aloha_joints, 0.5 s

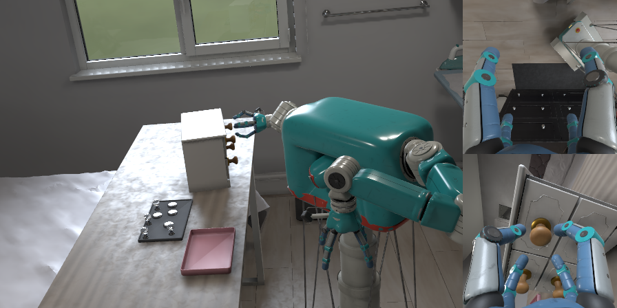R joints -46 16 93 70 132 -72 122, -137 -758 178, 82 -57 0, 27 38 -89, 54, tips 0 -34 123, 34 0 123, 0 34 123, -34 0 123. L joints 71 67 -46 124 -79 105 -17, 379 254 253, 0 1 -100, 0 -100 -1, 126, tips 0 73 123, 73 0 123, 0 -73 123, -73 0 123. Torso joints 495. Base. Camera 1277 1009 1065, -56 -72 -41, -76 65 -11
[1.248, 1.178, -0.800, 2.161, -1.377, 1.825, -0.301, 1.00, 0.000, 0.073, 0.123, 0.073, 0.000, 0.123, 0.000, -0.073, 0.123, -0.073, 0.000, 0.123, -0.804, 0.278, 1.631, 1.223, 2.308, -1.265, 2.137, 0.43, 0.000, -0.034, 0.123, 0.034, 0.000, 0.123, 0.000, 0.034, 0.123, -0.034, 0.000, 0.123, 0.495, 0.000, 0.000, 0.000]

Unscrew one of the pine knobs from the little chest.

[1.247, 1.178, -0.800, 2.161, -1.377, 1.825, -0.301, 1.00, 0.000, 0.073, 0.123, 0.073, 0.000, 0.123, 0.000, -0.073, 0.123, -0.073, 0.000, 0.123, -0.788, 0.295, 1.620, 1.235, 2.292, -1.223, 2.148, 0.32, 0.000, -0.027, 0.122, 0.026, 0.000, 0.122, 0.000, 0.024, 0.121, -0.026, 0.000, 0.122, 0.495, 0.000, 0.000, 0.000]
